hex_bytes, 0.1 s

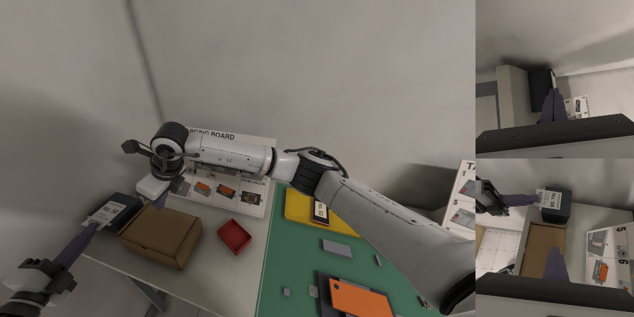R -236 386 311, -40 91 13, 31 0 95, 0. L -445 455 277, 2 5 100, 1 -100 5, 0. Base. Head -18 35. Camera 1381, 0 57 82, 100 0 0

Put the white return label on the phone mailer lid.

800800800800800800FFF80181A7FF800800800FFF800800800800800
